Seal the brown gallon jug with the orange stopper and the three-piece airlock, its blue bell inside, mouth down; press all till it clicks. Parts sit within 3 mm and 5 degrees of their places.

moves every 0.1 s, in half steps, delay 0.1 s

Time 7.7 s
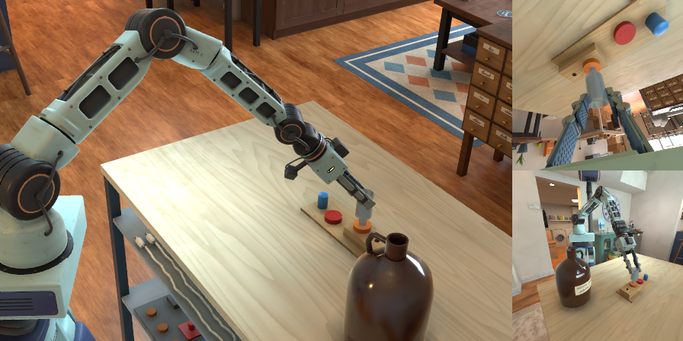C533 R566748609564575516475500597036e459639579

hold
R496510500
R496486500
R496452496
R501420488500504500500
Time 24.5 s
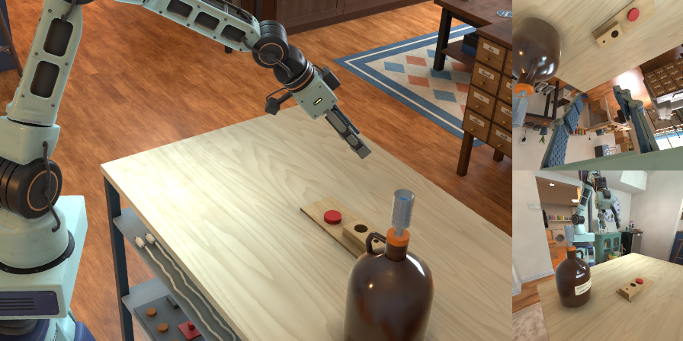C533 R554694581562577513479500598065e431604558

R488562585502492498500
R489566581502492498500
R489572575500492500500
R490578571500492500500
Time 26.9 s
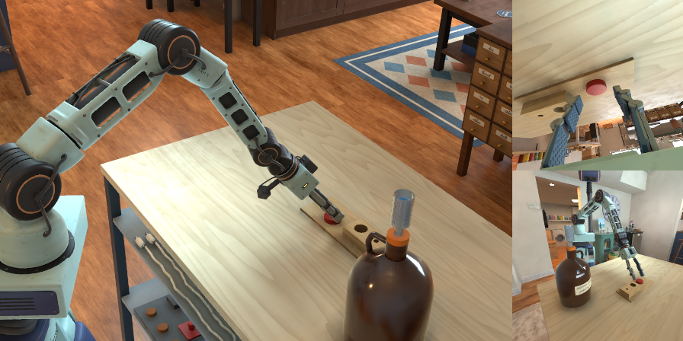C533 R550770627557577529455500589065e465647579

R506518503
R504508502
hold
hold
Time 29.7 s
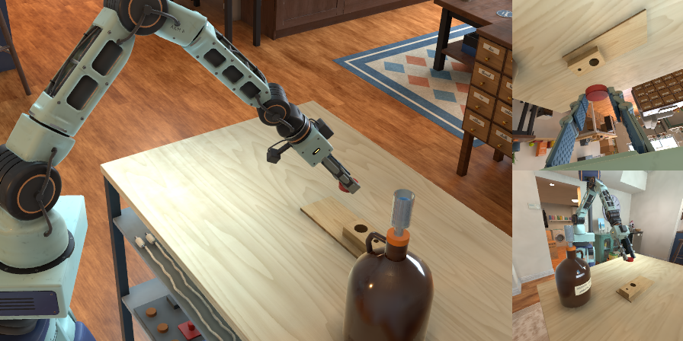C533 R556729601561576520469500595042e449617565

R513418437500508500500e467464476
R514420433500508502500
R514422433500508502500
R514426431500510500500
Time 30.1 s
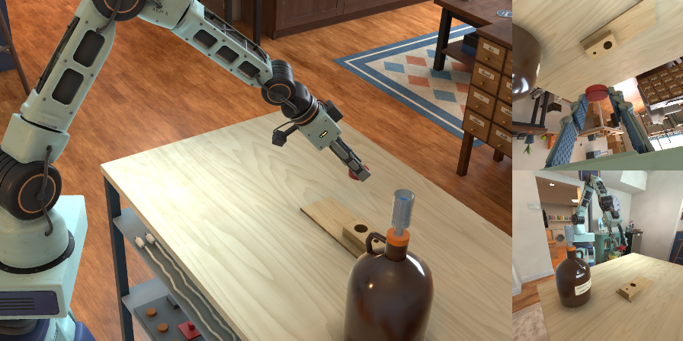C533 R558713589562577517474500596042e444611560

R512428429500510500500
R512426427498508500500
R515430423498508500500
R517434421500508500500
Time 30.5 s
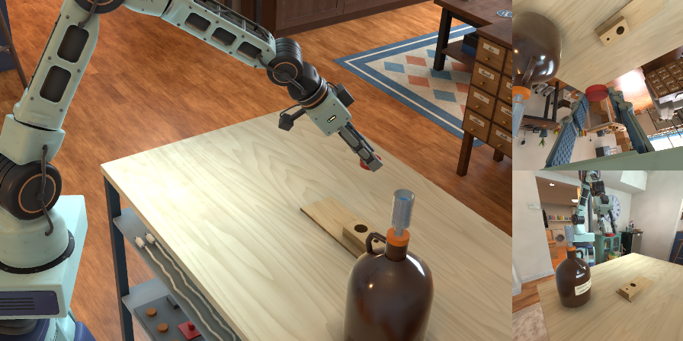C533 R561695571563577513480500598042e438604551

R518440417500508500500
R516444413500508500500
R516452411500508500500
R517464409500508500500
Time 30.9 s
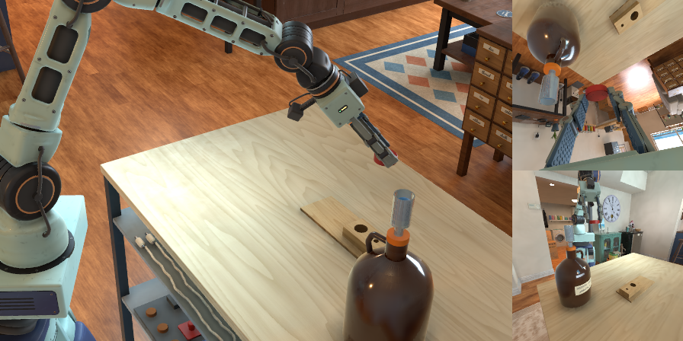C533 R565682552563577509486500599042e437601544

R516480413500508500500
R515494423500508500500
R513504443498508500500
R508510465498508500500
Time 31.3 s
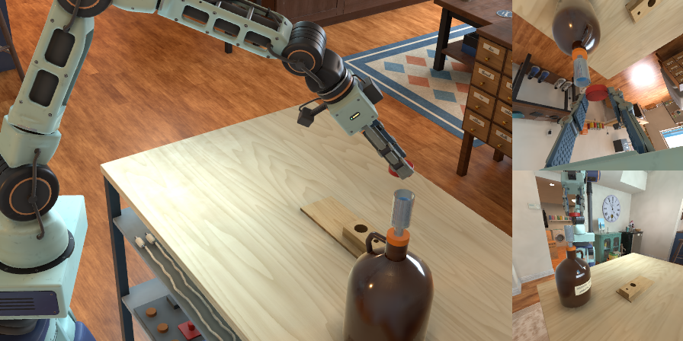C533 R568678536563577506491499600042e439601539

R504506482
R501502494
hold
hold
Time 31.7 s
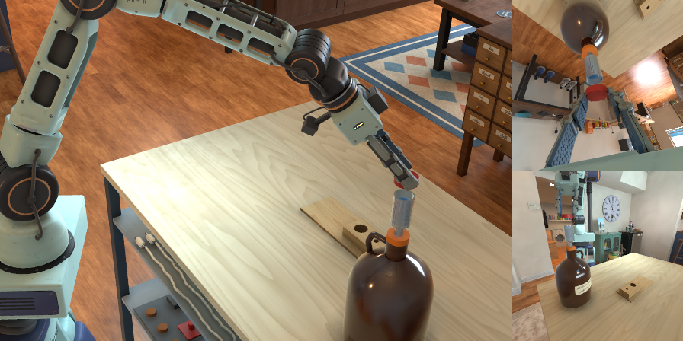C533 R569679531564577503495500600042e440602539

R500520502e505506509
R500540502
R502540502
R500526498
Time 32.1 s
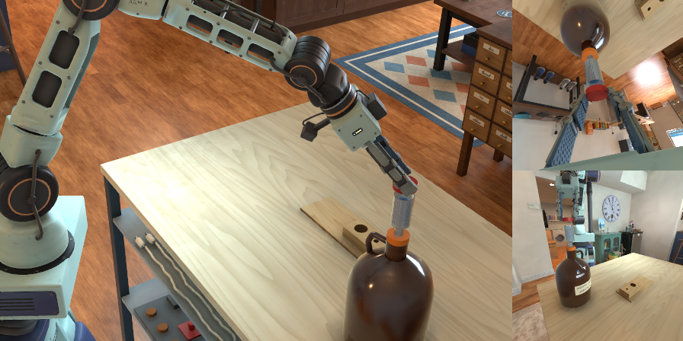C533 R569685531564577503495500600042e442603540

R498520500
R500520500
R498522500
R496526500
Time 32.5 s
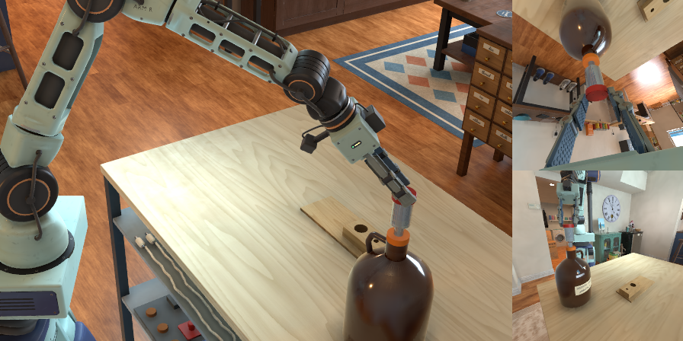C533 R569688531564577503495500600042e443603540

hold
hold
hold
R498518500
R500512500
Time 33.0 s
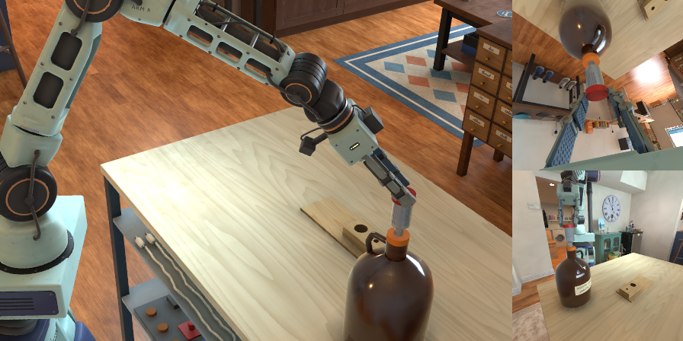C533 R569688531565576503495500600042e443603540

R500508500
R500504500
R500500500
R500498500
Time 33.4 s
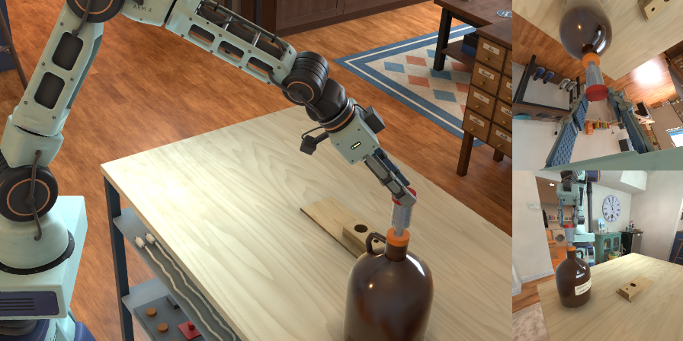C533 R569688531564576503495500600042e443603540

hold
hold
hold
R498498500502500500518
hold
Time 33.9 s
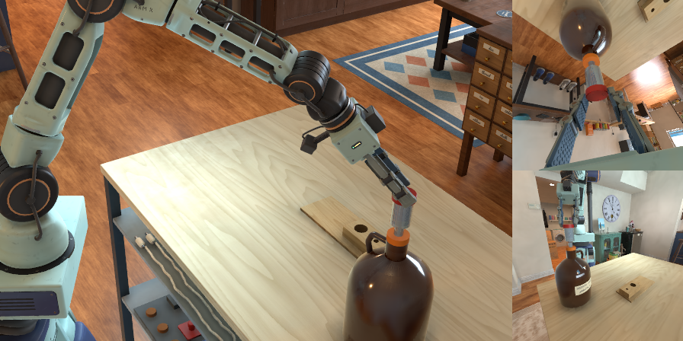C533 R569688531564577503495500600042e443603540

R500500500500500502500
hold
R498498500500500500525
R488486499
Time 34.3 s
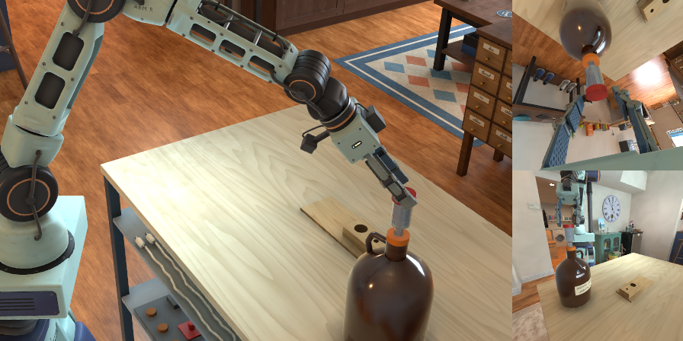C533 R569688531563577503495500600062e443603540

R474474499500500500540
R454466499500500500540
R436462497500500500540
R420468497500500502533
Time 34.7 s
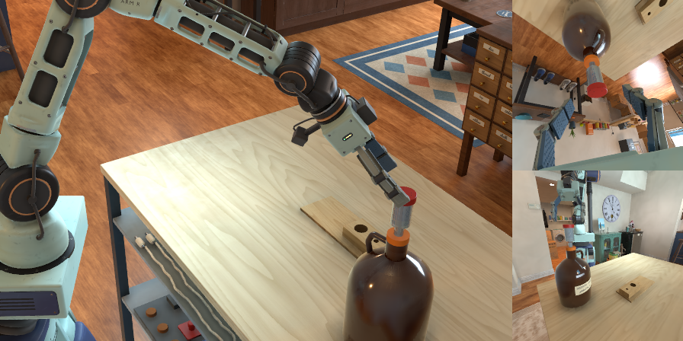C533 R562682531564577503495500600112e432598537

R416480496
R424488497
R436492497
R452496496
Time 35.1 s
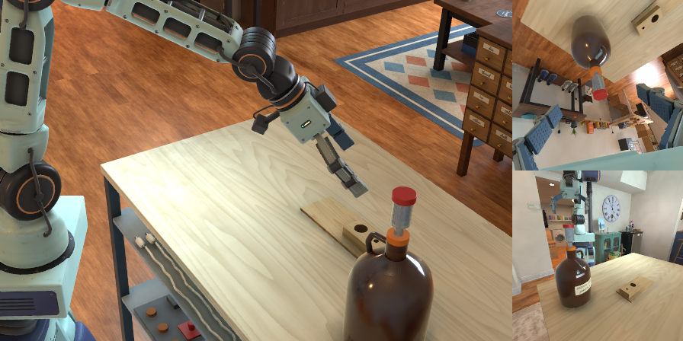C533 R546678530564577503495500600138e419594530

R470498499
R486500500
hold
R500500500502500500500
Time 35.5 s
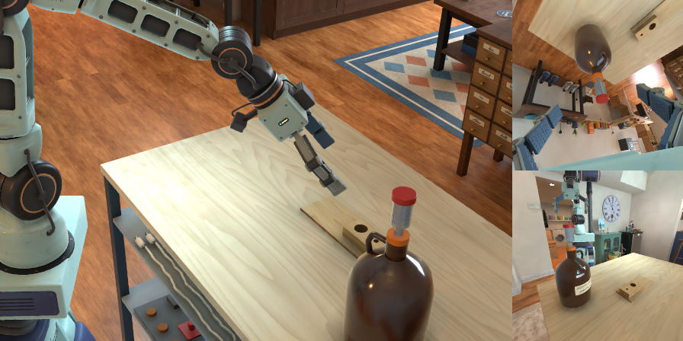C533 R539677530564577503495500600138e412593523

hold
hold
hold
hold
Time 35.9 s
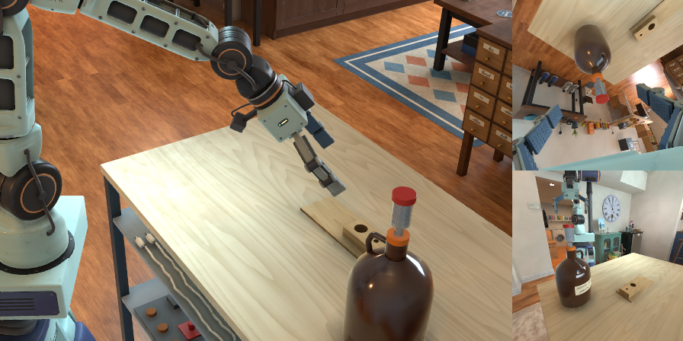C533 R539677530564577504495500600138e412593523

hold
hold
hold
hold
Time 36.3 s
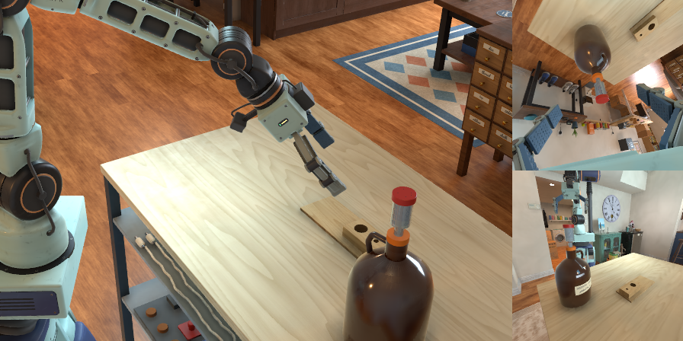C533 R539677530564577504495500600138e412593523

hold
hold
hold
hold
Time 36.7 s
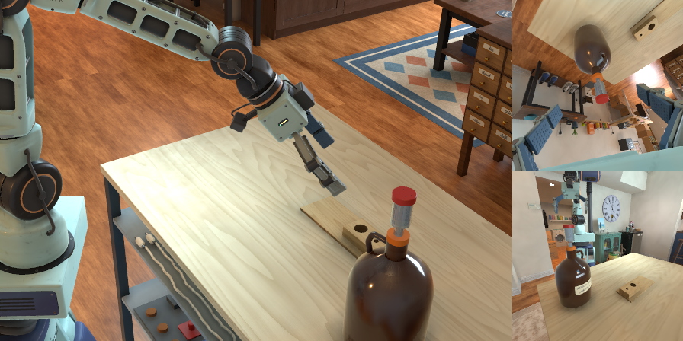C533 R539677530564577504495500600138e412593523

done
